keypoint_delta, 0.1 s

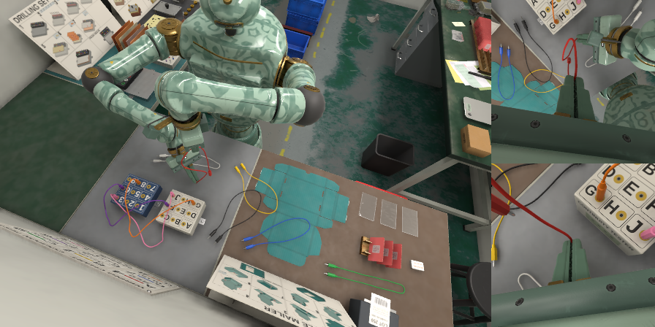R -143 801 333, 36 79 -49, -81 0 -59, 1. L -109 546 325, 0 100 0, -33 0 95, 2. Base. Camera 875, 5 89 45, 100 -6 0

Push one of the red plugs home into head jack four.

R500499500496501498503501503 L494484505502501496499501505 B500500500
